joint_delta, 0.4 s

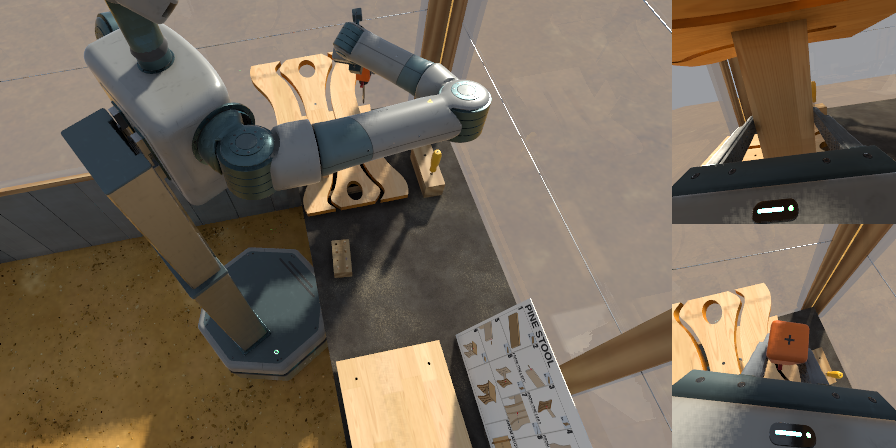R joints 86 27 -96 120 50 -69 68, 601 18 1171, 48 32 -81, 55 -83 0, 42. L joints -18 16 -25 89 -3 24 9, 461 90 876, 87 -50 0, -50 -87 0, 100. Torso joints 932. Base. Camera -110 -730 2099, 29 39 -88, 75 -66 -5

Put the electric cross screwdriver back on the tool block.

R448524497402435467595490 L499495504498495499490490 B500500500
